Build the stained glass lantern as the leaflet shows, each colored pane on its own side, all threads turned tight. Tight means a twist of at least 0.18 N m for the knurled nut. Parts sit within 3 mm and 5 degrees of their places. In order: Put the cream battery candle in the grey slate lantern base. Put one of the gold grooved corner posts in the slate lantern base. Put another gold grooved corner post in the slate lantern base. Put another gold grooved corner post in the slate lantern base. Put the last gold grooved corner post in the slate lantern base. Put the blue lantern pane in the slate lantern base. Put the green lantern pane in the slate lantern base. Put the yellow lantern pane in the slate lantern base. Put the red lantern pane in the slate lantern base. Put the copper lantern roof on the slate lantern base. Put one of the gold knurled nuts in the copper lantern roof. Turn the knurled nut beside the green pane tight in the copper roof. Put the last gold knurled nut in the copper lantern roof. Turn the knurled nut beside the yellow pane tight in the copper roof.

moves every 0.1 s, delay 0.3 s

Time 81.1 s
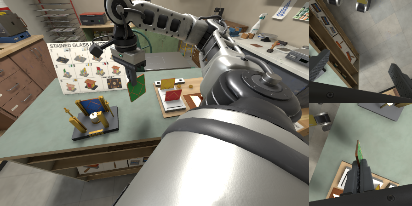C547 R475560333500600500421500561002e542524351 L437543232500600500440500420110e402492169 E447547

R447486486500475501500e452475487
R447488487500476501500e452484484
R447491488500477501500e451491481
R448496488500479501500
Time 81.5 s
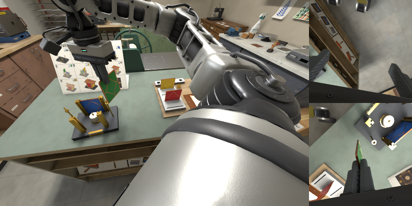C547 R452554327501600500403501526002e517517350 L437543232500600500440500420110e402492169 E447547

R450502488500481501500
R458511490500484501500
R469518493501487501500
R482521497501492501500
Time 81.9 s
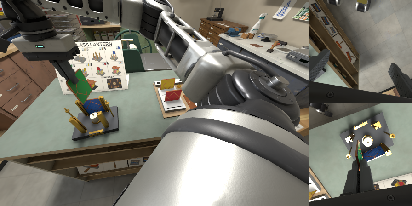C547 R429550321501600500400501491002e496512342 L437543232500600500440500420110e402492169 E447547

R492520499
R497513500
hold
hold
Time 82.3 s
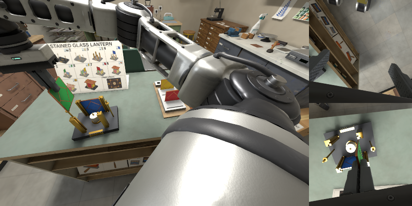C547 R415556318500600500404500472002e484515335 L437543232500600500440500420110e402492169 E447547

hold
R500501501
R500503501
R500504501
R501505500
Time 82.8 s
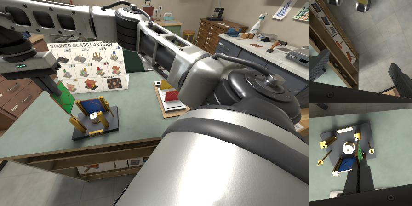C547 R415560317500600500404500472002e484517335 L437543232500600500440500420110e402492169 E447547

R501505500
R500505500
R500505500
R500505500
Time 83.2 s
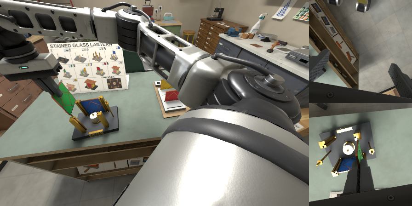C547 R415561318500600500404500472002e484517335 L437543232500600500440500420110e402492169 E447547

R500505500
R500505500
R500505500
R500505500
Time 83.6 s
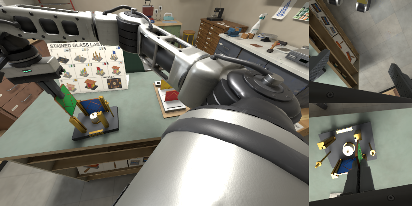C547 R415563318500600500404500472002e484519335 L437543232500600500440500420110e402492169 E447547

hold
R500501500
hold
hold
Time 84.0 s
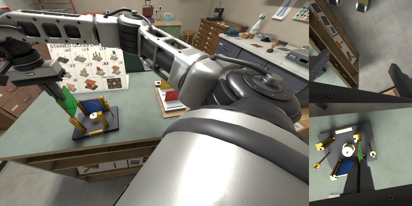C547 R415566318500600500404500472002e484520336 L437543232500600500440500420110e402492169 E447547

R500510500
R500521500
R500529501
R500530501
R500529500
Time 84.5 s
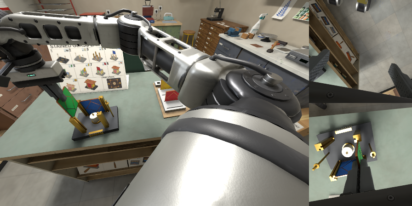C547 R415569318500600500404500472002e484522336 L437543232500600500440500420110e402492169 E447547

R500526500
R500522500
R500518500
R500513500
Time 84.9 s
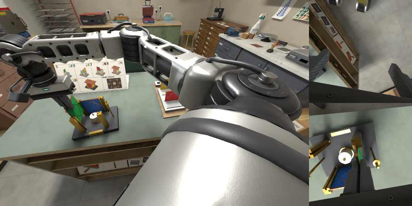C547 R415581318500600500404500472002e485528337 L437543232500600500440500420110e402492169 E447547

R500510500500500500514
R500505500
hold
hold
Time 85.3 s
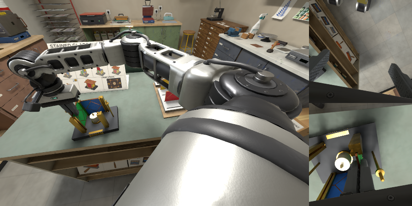C547 R415588318500600500404500472002e485531337 L437543232500600500440500420110e402492169 E447547

hold
hold
R500490500
R501479501
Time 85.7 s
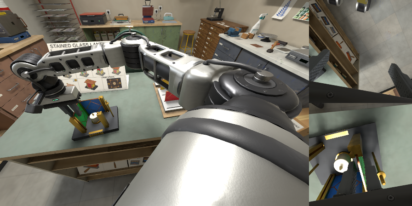C547 R415589318500600500404500472016e484531337 L437543232500600500440500420110e402492169 E447547

R508471505500502500500
R517472511500504500506
R529479520500509500500
R539487526499514500500
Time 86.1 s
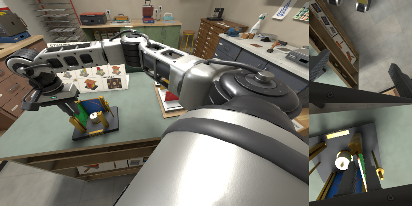C547 R415584318500600500404500472016e486528338 L437543232500600500440500420110e402492169 E447547

R544493530499518500500
R546498531500520499500
R546502531500522499500e548498515
R546503531500523499500
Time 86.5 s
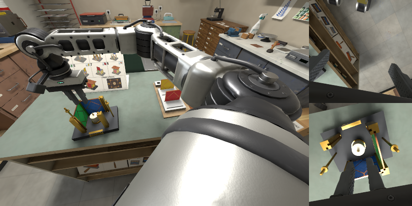C547 R426576326499600500401499485022e496525344 L437543232500600500440500420110e402493169 E447547

R546503530500525500500
R545504530500526500500
R545504531500526499500
R545504531500526499500
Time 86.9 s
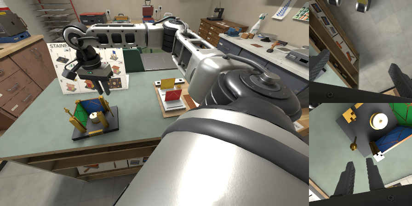C547 R446576339500600500401500517022e517525351 L437543232500600500440500420110e402492169 E447547

R546504531500526500500
R546504530500526500500
R545503530500525499500
R545503531500524499500
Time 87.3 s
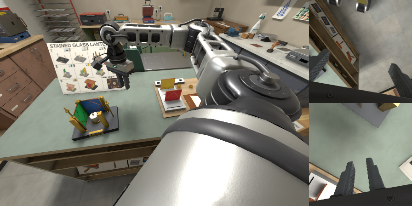C547 R465577352500600500415500553022e538527352 L437543232500600500440500420110e402492169 E447547

R545504531500524500500
R545504530500523500500
R544505530500521499500
R542506528500518499500
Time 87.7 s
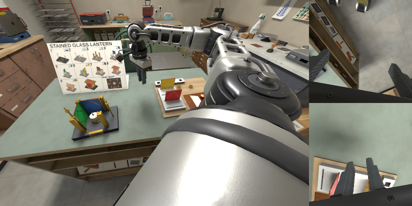C547 R485579366500600500441500581022e555528348 L437543232500600500440500420110e402492169 E447547

R537506525500515500500
R531507521501513500500
R523509516
R516509511500502500500
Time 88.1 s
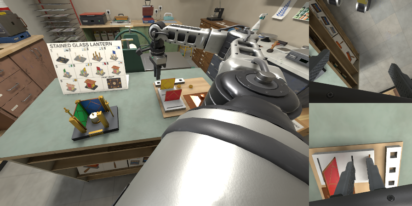C547 R504581378500600500469500595022e566529343 L437543232500600500440500420110e402492169 E447547

R508506506
hold
hold
R500500499
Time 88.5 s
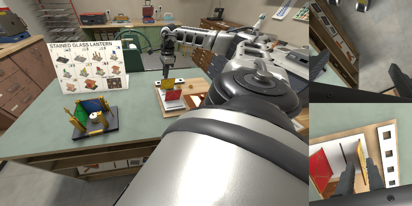C547 R514584386500600500480500598022e571530340 L437543232500600500440500420110e402492169 E447547

R500501499
R500506499
R499511499
R499513500
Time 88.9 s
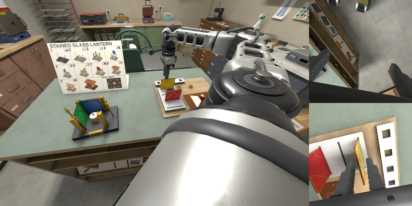C547 R515585386500600500480500598022e571530340 L437543232500600500440500420110e402492169 E447547

R499513500
R500511500
R500509500
R500505500
